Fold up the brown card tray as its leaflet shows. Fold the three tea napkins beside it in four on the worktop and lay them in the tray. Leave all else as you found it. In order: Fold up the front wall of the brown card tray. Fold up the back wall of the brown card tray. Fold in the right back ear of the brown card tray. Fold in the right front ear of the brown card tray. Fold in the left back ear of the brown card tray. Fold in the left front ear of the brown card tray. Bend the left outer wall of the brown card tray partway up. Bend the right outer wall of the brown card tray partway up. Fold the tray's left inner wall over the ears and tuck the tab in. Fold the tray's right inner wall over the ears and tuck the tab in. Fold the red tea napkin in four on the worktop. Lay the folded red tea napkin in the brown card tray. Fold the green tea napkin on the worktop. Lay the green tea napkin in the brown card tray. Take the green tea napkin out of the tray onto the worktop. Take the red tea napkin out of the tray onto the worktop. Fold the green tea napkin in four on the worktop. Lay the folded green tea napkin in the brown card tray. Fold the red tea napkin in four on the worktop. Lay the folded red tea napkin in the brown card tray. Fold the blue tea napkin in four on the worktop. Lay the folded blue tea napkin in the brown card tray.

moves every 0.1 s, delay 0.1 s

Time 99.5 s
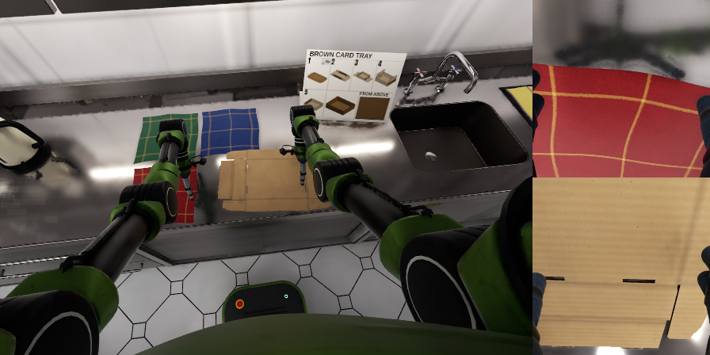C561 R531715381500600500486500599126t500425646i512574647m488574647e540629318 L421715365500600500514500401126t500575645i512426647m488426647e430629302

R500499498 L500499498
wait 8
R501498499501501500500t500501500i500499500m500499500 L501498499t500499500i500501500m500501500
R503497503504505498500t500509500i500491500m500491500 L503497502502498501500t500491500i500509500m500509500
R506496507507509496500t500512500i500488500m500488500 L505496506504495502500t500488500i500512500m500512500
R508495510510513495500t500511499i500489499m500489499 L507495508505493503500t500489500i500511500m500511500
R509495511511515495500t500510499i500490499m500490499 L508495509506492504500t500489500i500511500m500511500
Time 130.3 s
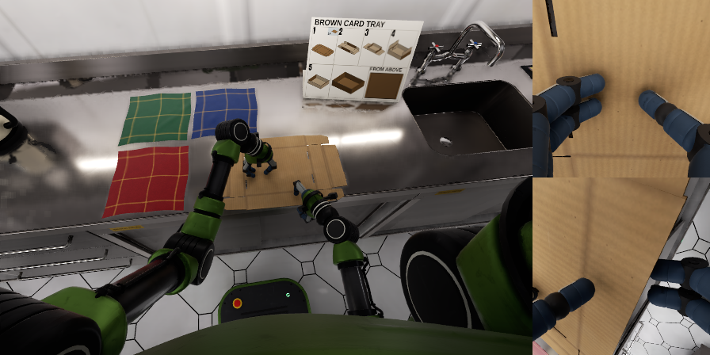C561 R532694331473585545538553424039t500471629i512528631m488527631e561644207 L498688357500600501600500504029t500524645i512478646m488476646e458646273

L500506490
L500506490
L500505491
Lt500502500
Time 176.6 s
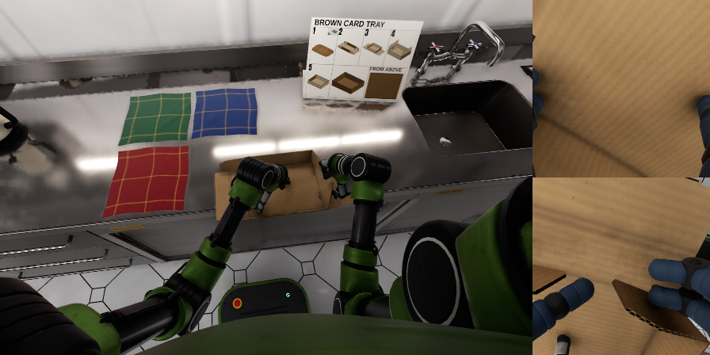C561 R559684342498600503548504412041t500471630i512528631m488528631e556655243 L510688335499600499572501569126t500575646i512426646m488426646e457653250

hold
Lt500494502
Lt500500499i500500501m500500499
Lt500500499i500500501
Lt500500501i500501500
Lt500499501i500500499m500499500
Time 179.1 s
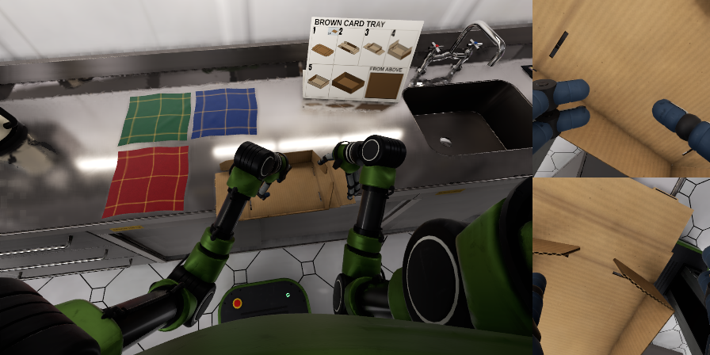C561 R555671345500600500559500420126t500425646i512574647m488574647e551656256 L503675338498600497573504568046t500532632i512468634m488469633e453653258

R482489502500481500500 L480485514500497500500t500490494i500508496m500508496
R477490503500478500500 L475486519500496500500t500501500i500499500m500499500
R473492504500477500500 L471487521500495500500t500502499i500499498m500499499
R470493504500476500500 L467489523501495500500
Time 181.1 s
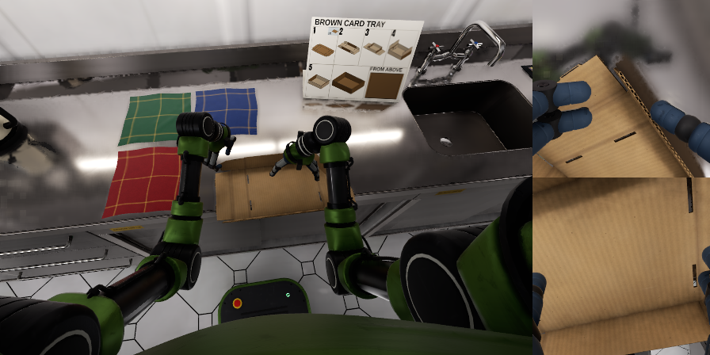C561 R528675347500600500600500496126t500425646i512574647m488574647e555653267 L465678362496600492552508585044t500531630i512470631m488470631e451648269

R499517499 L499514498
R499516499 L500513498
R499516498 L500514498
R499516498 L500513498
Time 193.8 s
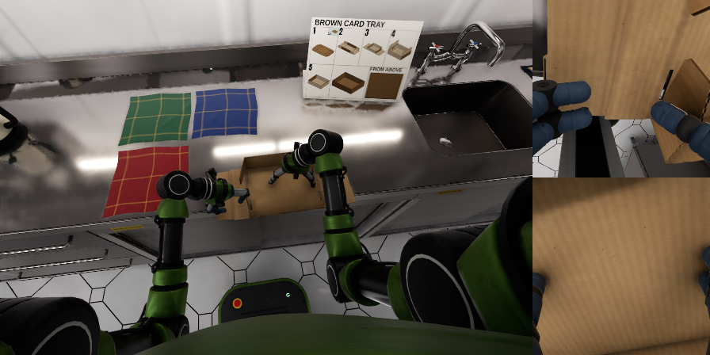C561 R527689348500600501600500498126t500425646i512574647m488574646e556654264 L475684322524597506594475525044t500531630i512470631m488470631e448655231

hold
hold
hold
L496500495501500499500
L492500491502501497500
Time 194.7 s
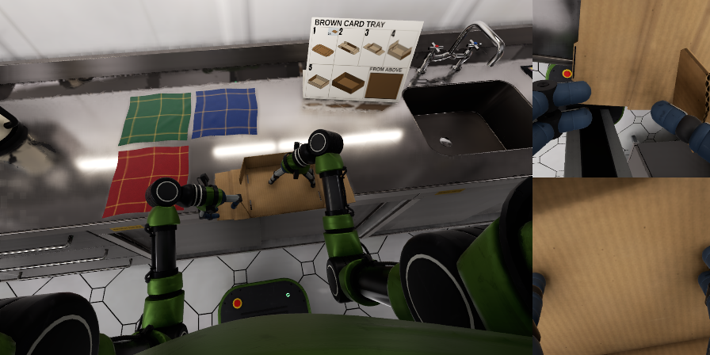C561 R527689348500600500600500498126t500425646i512574646m488574646e555654264 L471685319527596507593473524044t500531630i512470631m488470631e449654226

L488508492504500488500
L489511495504500486500
L492515497503500486500
L495518499503500489500
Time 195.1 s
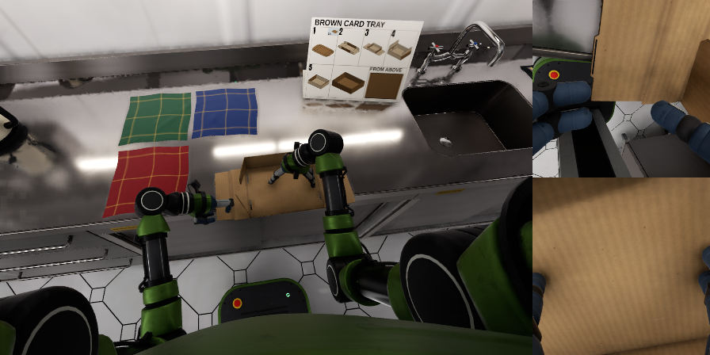C561 R527689348500600500600500498126t500425646i512574646m488574647e555654264 L467687316539591511588459523044t500531630i512470631m488470631e451654223

L499518499502500492500
L503517500
L507512500
L509507501
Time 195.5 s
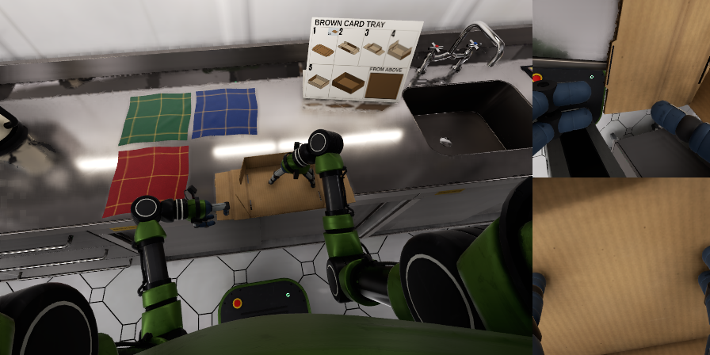C561 R527689348500600500600500498126t500425646i512574646m488574647e556654264 L466692315549586513584449521044t500531630i512470631m488470631e452654223

L511502501
Rt500504501 L512500501
L512500501
L512499501
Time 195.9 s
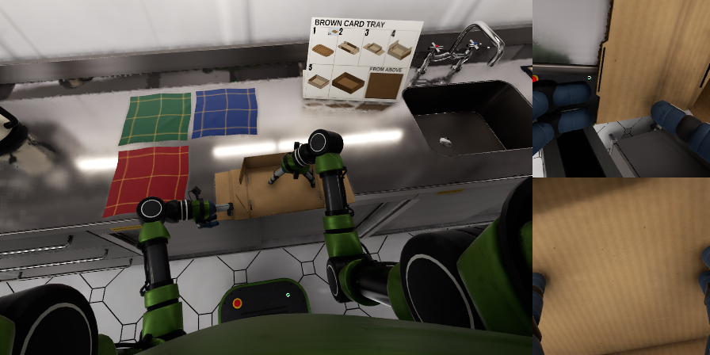C561 R527689348500600500600500498126t500425646i512574646m488574647e555654264 L469694316549586513583449521044t500531630i512470631m488470631e452654222

L509497501
L506494500
L503491500500500501500
L501487500500501503500
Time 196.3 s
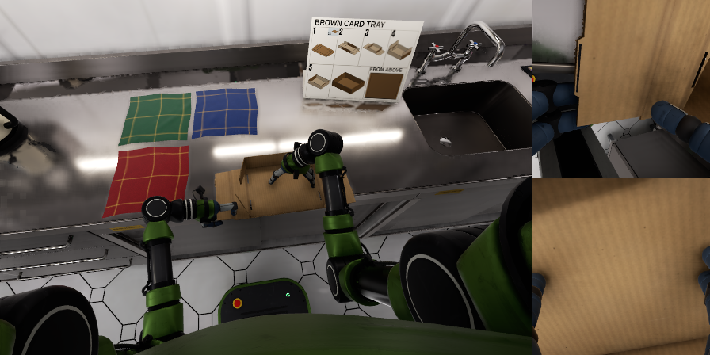C561 R527689348500600500600500498126t500425645i512574646m488574647e555654264 L472693316549586513583449521044t500531630i512470631m488470631e451654222

L501483501499501505500
L502480501498502506500i500501500
Rm500495501 L504478502498502507500
L506477502498503507500
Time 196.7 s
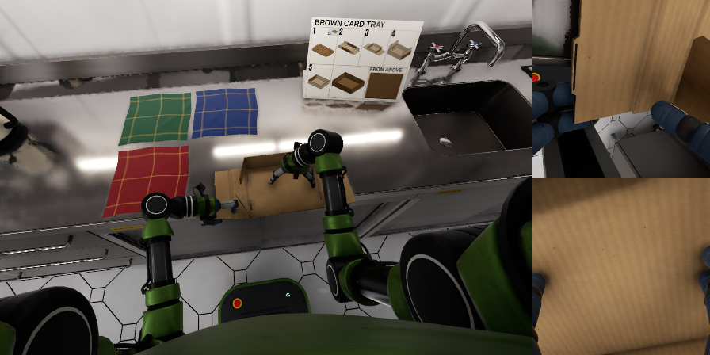C561 R527689348500600500600500498126t500425645i512574646m488574647e555654264 L472689316546588512586453521044t500531630i512469631m488470631e451654222

L508476503499503508500
L510475503499503508500
L513476503499503508500
Rt500504502i500496502 L516477503498503508500
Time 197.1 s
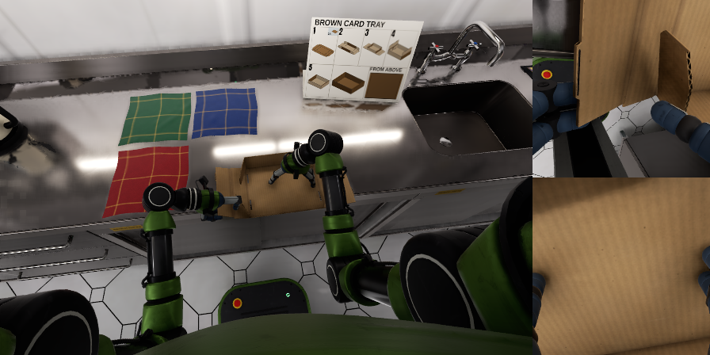C561 R527689348500600501600500498126t500425645i512574646m488574646e555654264 L474682317539592509590460519045t500531630i512470631m488469631e449654225

Rm500496502 L518479502498503509500
R501505498 L520480502498502509500
Ri500496502 L522482502498502509500
L523483502498502508500m500502499
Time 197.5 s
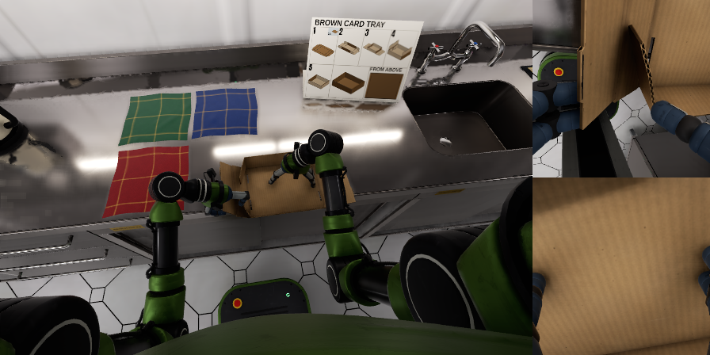C561 R527689348500600501600500498126t500425645i512574647m488574646e556654264 L479675318530595506594469517045t500531630i512470631m488469631e448655230

Rm500495502 L525486502499502508500i500502500
L526488502499501508500
L527490503499500509500i500502499
L527493503498500509500
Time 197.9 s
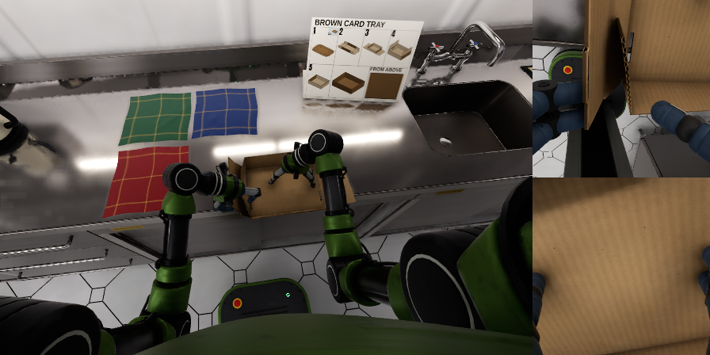C561 R527689348500600501600500498126t500425645i512574647m488574647e556654264 L486671319521598504596478516045t500531630i512470631m488469631e448655235

Ri500496501m500496502 L527495503498500508500m500502499
L526498502499500508500
Rt500505502 L524499502499500507500i500501500
L522501502499500507500
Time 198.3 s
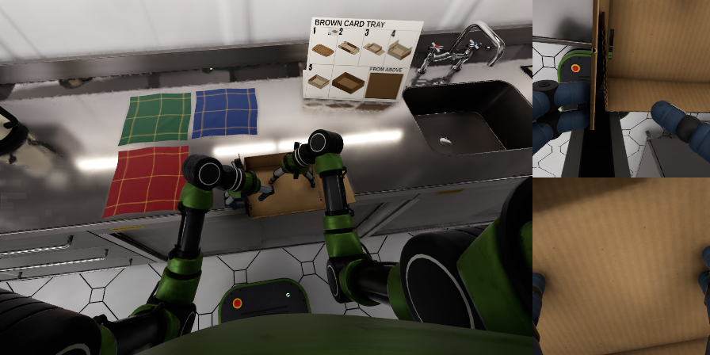C561 R527689348500600501600500498126t500425645i512574647m488574647e556654264 L494669320512599502598488516044t500531630i512471630m488470630e450655241

L519501502499500506500
L516502501499500505500
L513502501
L509502500500500502500i500501500
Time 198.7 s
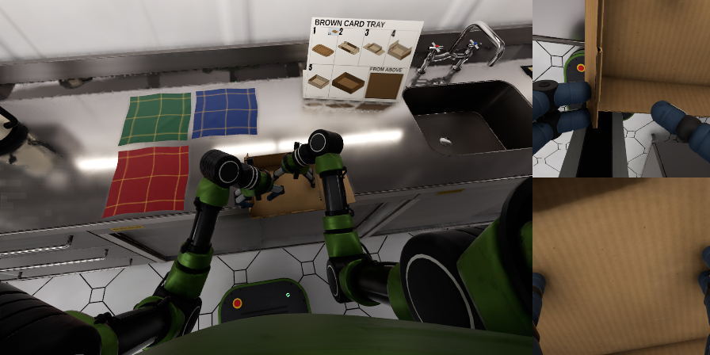C561 R527689348500600501600500498126t500425645i512574647m488574647e555654264 L500670321505600501598495516044t500531630i512470631m488470630e452654245

L506501500m500502500
L503501500500500501500
L502500500
Lm500502500
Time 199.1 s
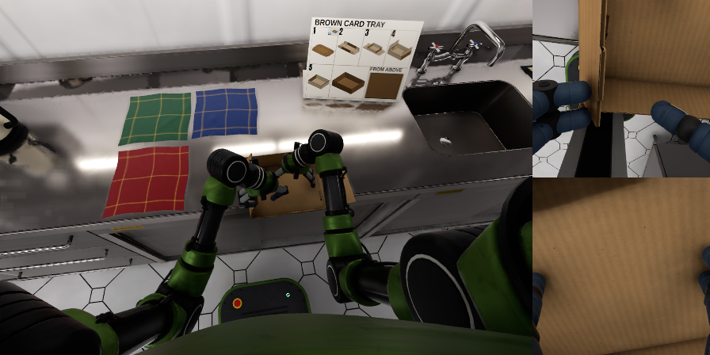C561 R527689348500600501600500498126t500425646i512574647m488574647e556654264 L502670321503600501599497516044t500531630i512470631m488470630e453654246

Ri500497501
Li500501499
R501504498t500506501i500494501m500494501 L500500499t500504503i500496502m500498503
R501497498500501500500t500513500i500487500m500487500 L495499499500500499500t500512514i500486515m500487516
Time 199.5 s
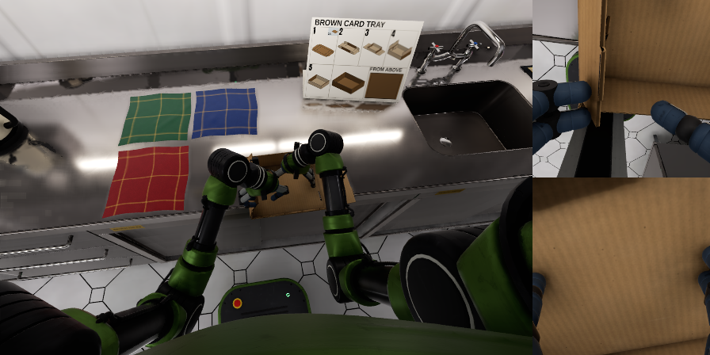C561 R527689348500600501600500498126t500425646i512574646m488574647e556654264 L502670321503600501599497517045t500532630i512470631m488470631e453654247

R501489498m500488500 L489498498501500498500t500520515i500480517m500481517
R500483499500502500500t500513500i500487500m500488500 L483498497501500497500t500522511i500469512m500469512
R500478499500502500500t500511500i500488500m500489500 L480498496501500497500t500523504i500475503m500473503
R499477499500503500500t500512500i500488500m500489500 L479499496501500497500t500521501i500482499m500481499
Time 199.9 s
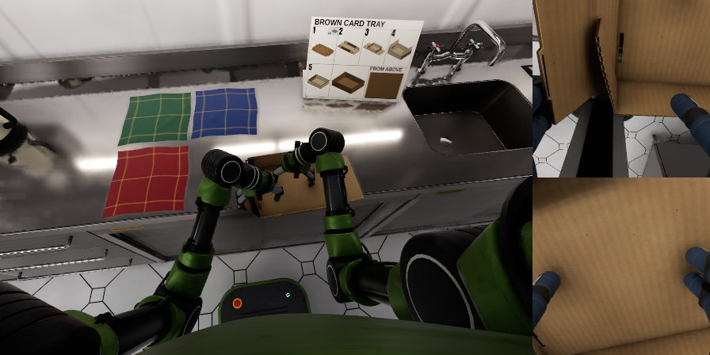C561 R522687351500600500600500496103t500440646i512559647m488560647e549655267 L493671324505600501599495516097t500555645i512440648m488440649e446655249

R499477498500503500500t500512500i500488500m500488500 L478500496501500497500i500489498m500490498
R500477499500503500500t500512498i500488496m500488499 L477503496500500497500t500509500i500494499
R500478499499503500500t500512492i500488491m500488494 L477504496500500497500
R500478499499504500500t500513487i500486485m500488489 L478504497t500502500
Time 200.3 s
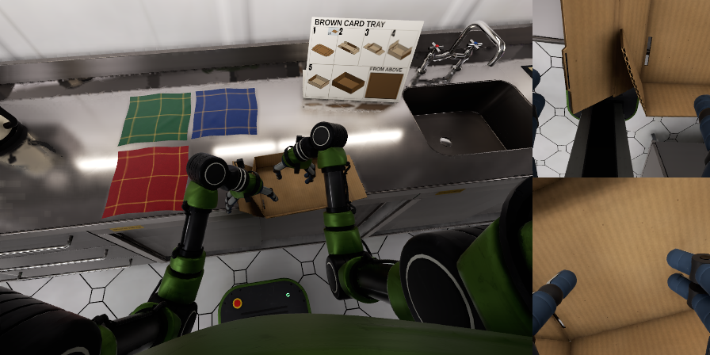C561 R527679347500600500600500494072t500455644i512543644m488545646e555654266 L492670319508600502598491516126t500574646i512426646m488426647e450654241

R500479499499505501500t500512487i500489488m500488486 L479503496
R500480499500506501500t500504493i500496493m500494492 L480500496
R500481499500506500500t500503496i500498498m500497495 L482496496
R501484499500507500500t500503498i500498499m500499499 L484492497500500501500
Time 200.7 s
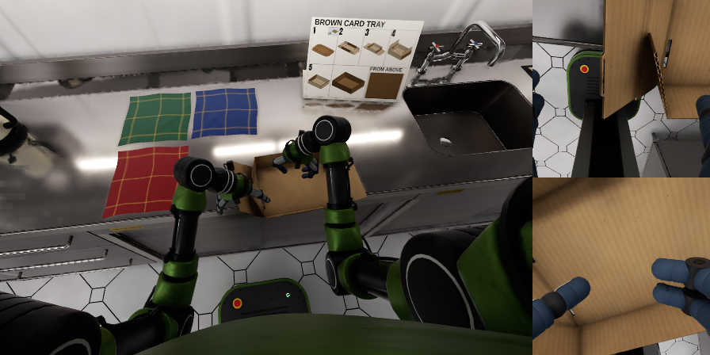C561 R527672347500600499599500488048t500467631i512531631m488532633e555653267 L485671318510599502598490516126t500575646i512425646m488426647e449655238

R504486498500507500500t500511495i500492497m500493497 L486490497500500502500
R514488495500509501500t500502498i500498499m500498498 L489487498500500503500
R526489492501510502500t500498501i500502501m500500499 L492486499
R540491488501512503500t500495502 L499485501499498503500
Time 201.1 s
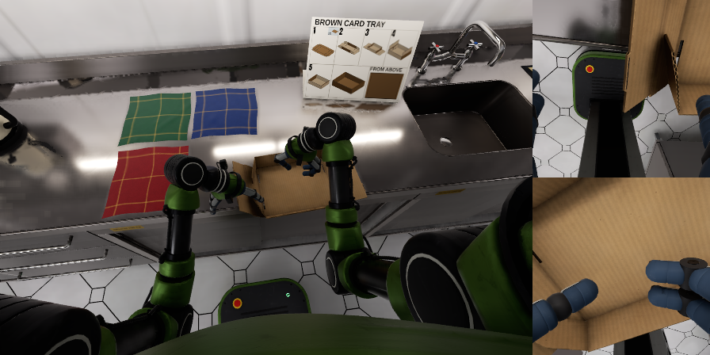C561 R529668347499600500598501480037t500473628i512527629m488528630e555653268 L481668318508600502598492516126t500575646i512425646m488426647e449655238

R550492485501513503500 L505483504499497503500
R555494482501513504500 L513481509499495503500
R554495481501513504500 L519480513499493504500
R548497482502512504500 L524480517499490504500
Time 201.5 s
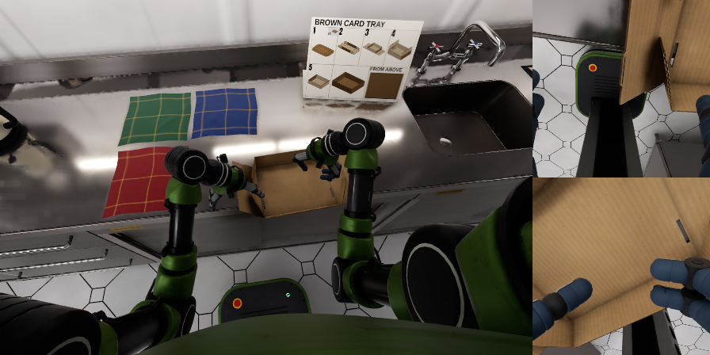C561 R544665343495600501594505467043t500469630i512530631m488529630e558654263 L483662320505600501598495520126t500575646i512425646m488426647e449654243

R540499483502511504500 L527480519500489504500
R534503484502510504500 L528482520500488503500
R530505485502510504500 L527485520500487502500
R527509486503509504500 L525490519500487501500
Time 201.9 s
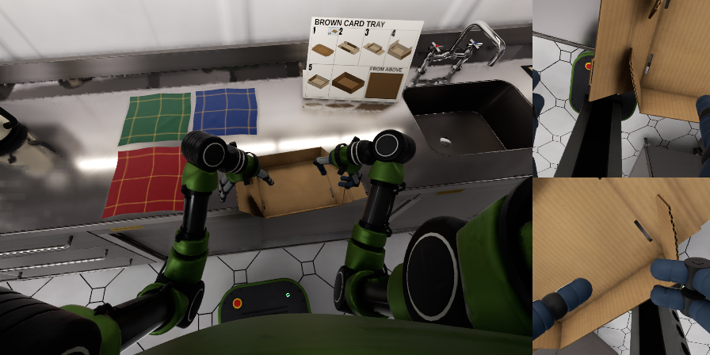C561 R552667341490599504589511456044t500469630i512530631m488529630e552656259 L485658329501600500595499530126t500575646i512425646m488426647e447654256

R525511486503509505500 L522494518500487500500
R523513487503508505500 L520500518500487500500
R522514487503507505500 L519505518500485500500
R520515488503507505500 L518509518501484500500
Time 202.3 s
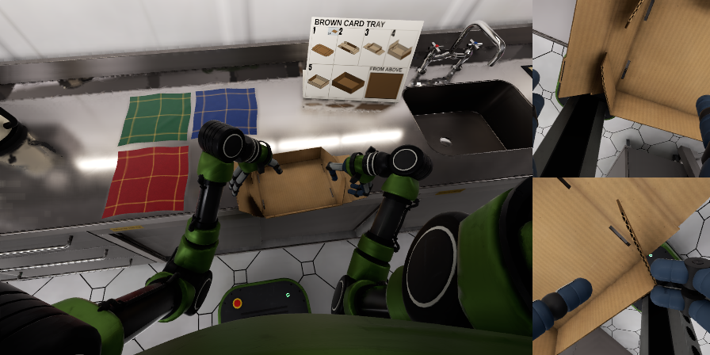C561 R559670337485599508584517448044t500469630i512530631m488529630e551656253 L492656336500600500590500544126t500575646i512425646m488426647e451652263

R517517489504506505500 L518513518501483500500
R515517489504506505500 L517515517501484500500
R513517490504505505500 L515517517501484500500
R512517490503505504500 L513518514500485500500
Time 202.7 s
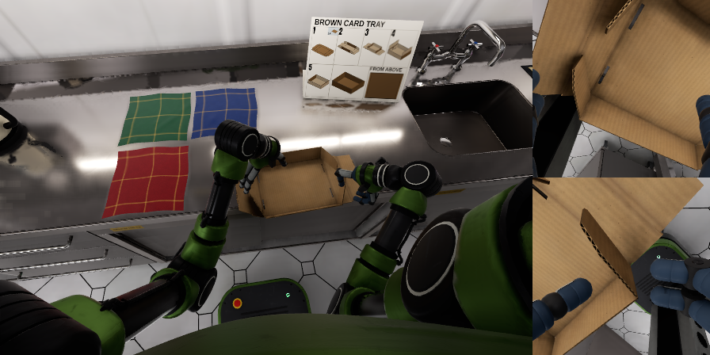C561 R565675334480597513579524443044t500469630i512530631m488529630e548656248 L498660341499600500581501559126t500575646i512425646m488426647e454651265

R510518491503504504500 L511519512500487500500
R508518491503504504500 L508519509500490499500
R506517492504503504500 L505519506501493499500
R506517492504503504500 L502518503
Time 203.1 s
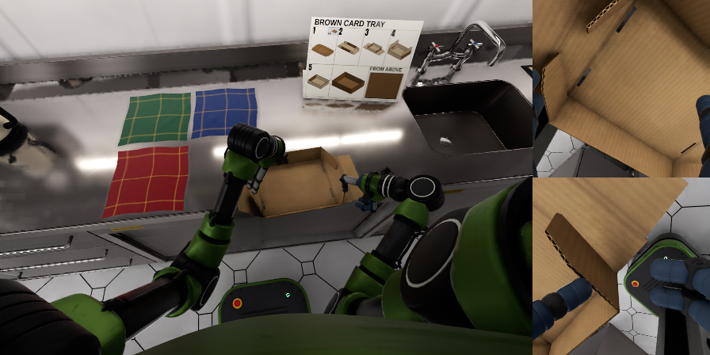C561 R568681332476596518575529441044t500469630i512530631m488529630e544655245 L502666346500600499572501569126t500575646i512426646m488426647e455651265

R504517493503503503500 L500518501501498500500
R503512494502502502500 L499518500
L499519500500499500500
R500502498 L499519500
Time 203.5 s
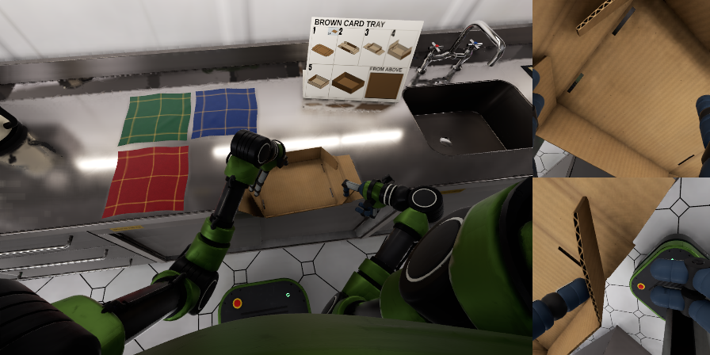C561 R570686330474594521572534440044t500469630i512530631m488529630e542655243 L502672347500600500570500571126t500575646i512426646m488426647e455651264

L499520500
L499520499
L499521499
L499521499
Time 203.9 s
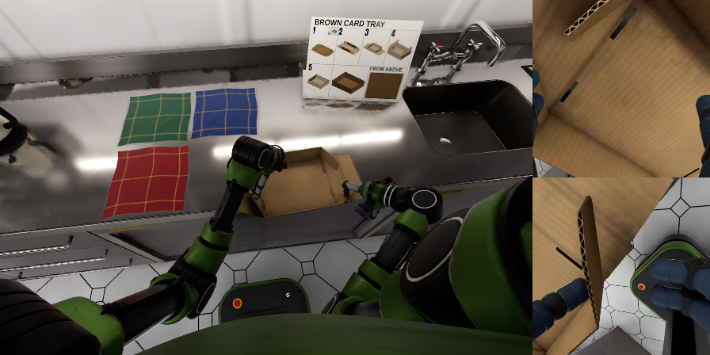C561 R570686330474594522572534440044t500469630i512530631m488529630e541655243 L502679347500600500570500572126t500575646i512426647m488426647e454652262

L500522499
L500523499
L500522499
L499517499i500501500
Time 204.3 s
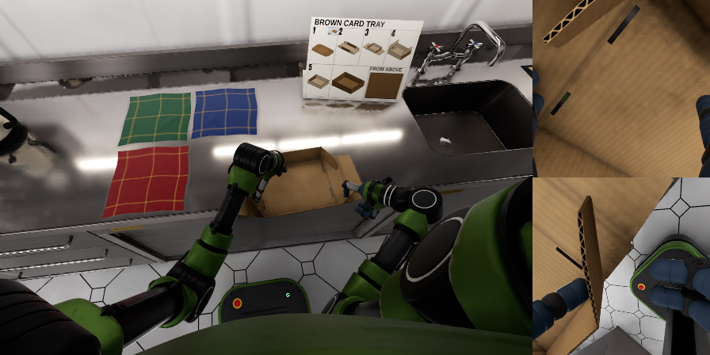C561 R570686330474594522572534440044t500469630i512530631m488529630e541655243 L502686347500600500570500572126t500575646i512425646m488426647e453653260

hold
L499504499501499500500
Li500503501
hold
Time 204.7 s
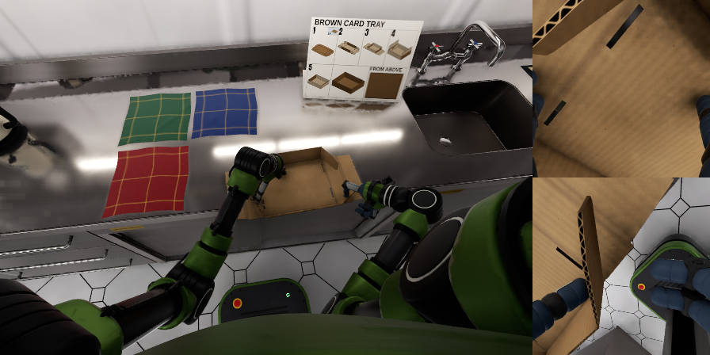C561 R570686330474594522572534440044t500469630i512530631m488529630e541655243 L502689347499600500569501572126t500575646i512424646m488426647e452653259

Li500503502
Li500504502
L500502499
L500504499
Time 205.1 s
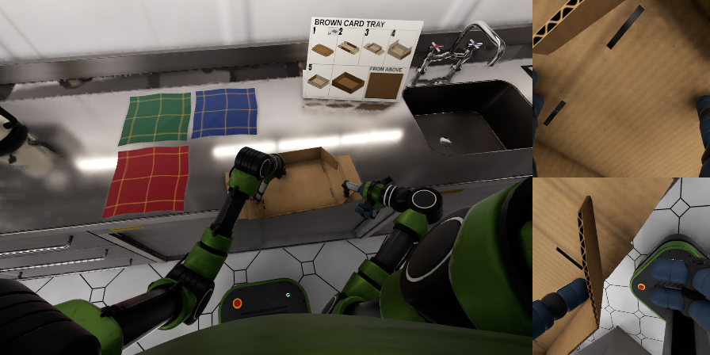C561 R570686330474594522572534440044t500469630i512530631m488529630e541655243 L502689347499600500569500572126t500575646i512425646m488426647e452653259

hold
L499504498i500504502
L499504498m500501500
L499505498
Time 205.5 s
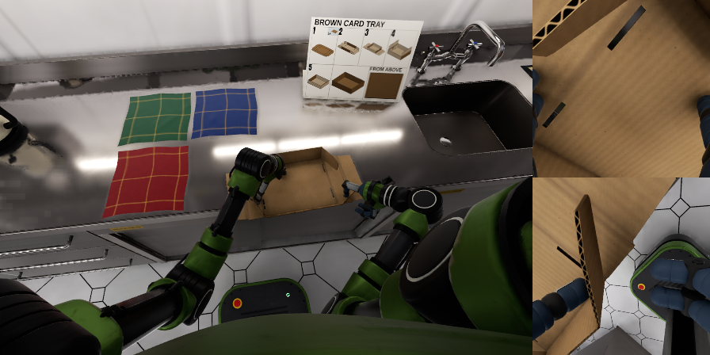C561 R570686330474594522572534440044t500469630i512530631m488529630e541655243 L502690347499600500569500572126t500575645i512425647m488426647e452653259

Li500504501
L499505499
hold
L499505499
hold
Li500505502
hold
Lm500502501
Lt500498500
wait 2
R497498500
R495497501 L499506498t500498501i500506502
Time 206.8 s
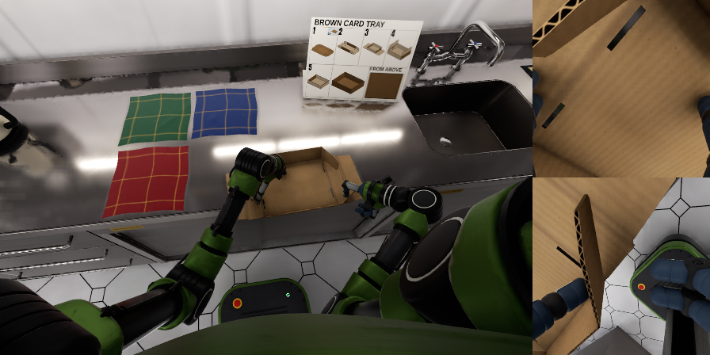C561 R570686330474594522572534440044t500469630i512530631m488529630e541655243 L502690347499600500569500572126t500575645i512425646m488425646e452653259

R492496502 Lm500503501
R492495502501501500500
R493493502 Lt500498502m500503502
R495492501
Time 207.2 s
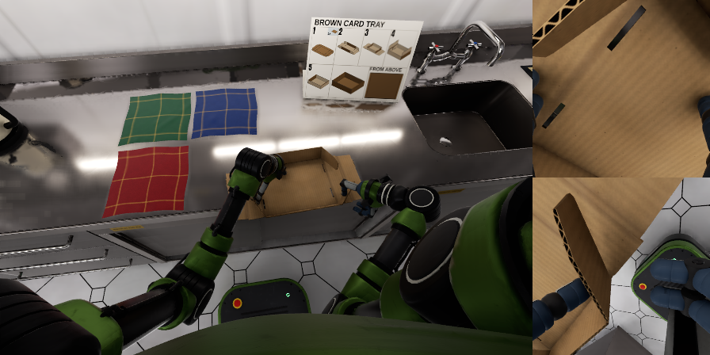C561 R568685331474594522572534439044t500469630i512530631m488529630e541655243 L502690347499600500569500572126t500576645i512425646m488425646e452653259

R497488500501501501500 Li500506503
R499485499
R501483498501501501500 Lm500504501
R504483498501502501500 L499506499i500506502
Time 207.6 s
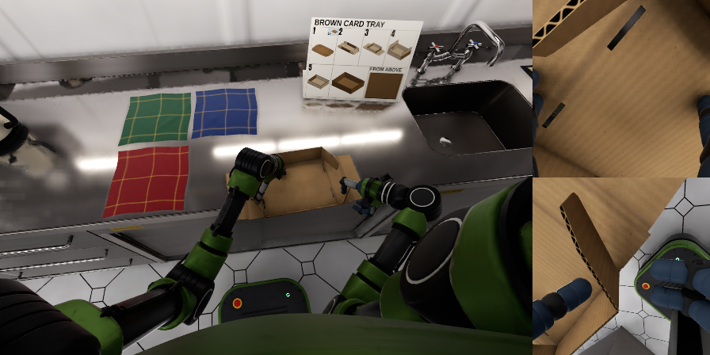C561 R572680328473594523571535440044t500469630i512530631m488529630e547654239 L507688344499600500569500573126t500575646i512426647m488425647e458652255

R508488499
R513493502500503501500 Li500506502
R519498506500504500500
R523501509500504500500 Lt500497500
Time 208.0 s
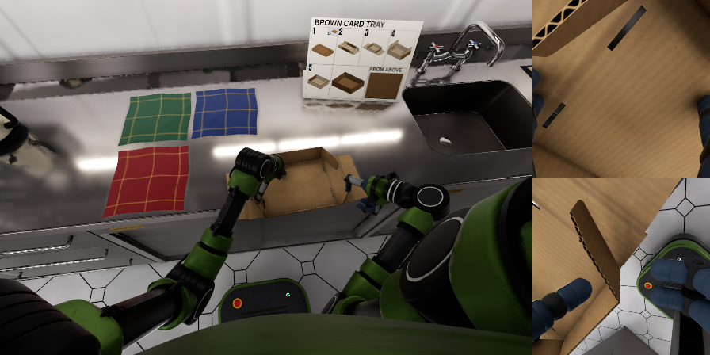C561 R575677328473593524570536438044t500469630i512530631m488529630e548654240 L507688344499600501569500573126t500576646i512426647m488426646e458652256

R524503510500504500500
R522504509500503500500
R517506507500503500500
R514508506500503500500 L499505498
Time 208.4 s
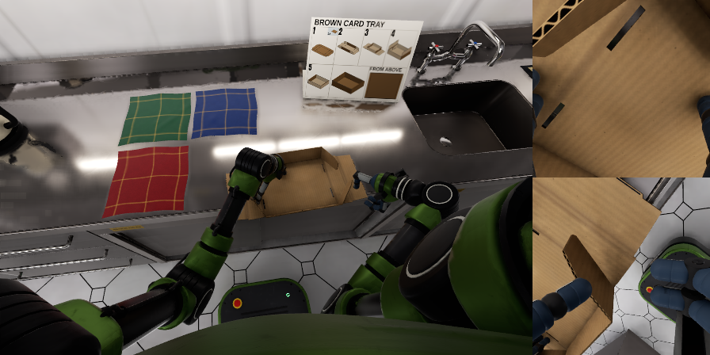C561 R577679334474593525566537435044t500469630i512530631m488529630e545656248 L502690347499600500569500572126t500575645i512426646m488425646e452653259

R510511505
R509513504501502500500 Lt500497502i500507502m500505502
R507514503501502501500
R505514502 Lt500497502
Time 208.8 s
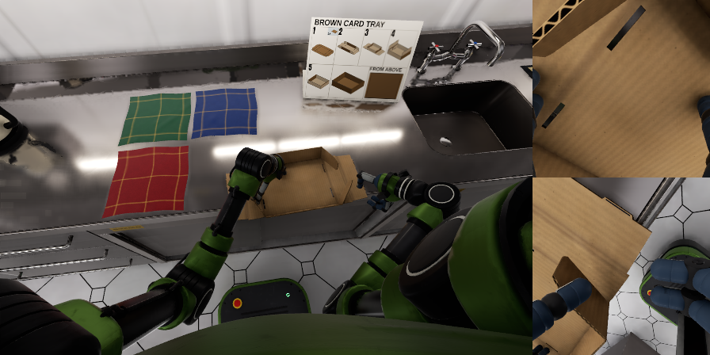C561 R580682336474593526565537433044t500469630i512530631m488529630e547656250 L502690347499600500569500572126t500575645i512426646m488425646e452653259

R503510501
R502505501501501500500
hold
Lm500505502
